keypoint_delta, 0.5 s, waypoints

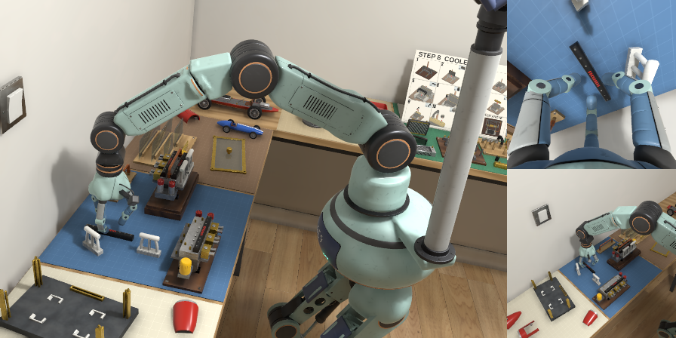R -247 814 1001, -1 100 0, -94 0 -33, 38, tips 0 -27 146, 23 13 147, -23 14 146. Base. Camera 851, 7 52 85, 99 -14 0

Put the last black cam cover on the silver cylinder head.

R499521500496501498504501501t500499500i500500500m500500500 B500500500
